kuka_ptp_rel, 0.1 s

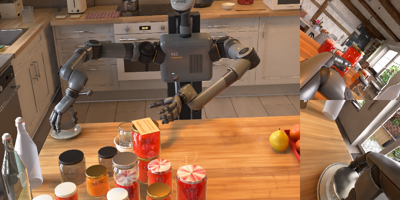R joints 51 97 -53 74 -105 62 -133, 577 -587 44, -1 0 -100, 67 -75 0, 77, tips 16 2 124, 28 95 125, 6 96 125, -17 92 121. L joints 94 35 -104 88 -19 -43 -149, 671 -171 151, 38 -92 -13, -92 -37 -10, 96, tips 16 13 122, 29 -106 124, 6 -107 125, -18 -107 121. Torso joints 565. Camera 2185 -159 910, -91 -2 -42, 0 100 -4

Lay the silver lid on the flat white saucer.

R: PTP_REL {A1 -0.13, A2 -0.08, A3 -0.06, A4 -0.03, A5 -0.05, A6 -0.18, A7 0.08}
R: GRIP(62.2)
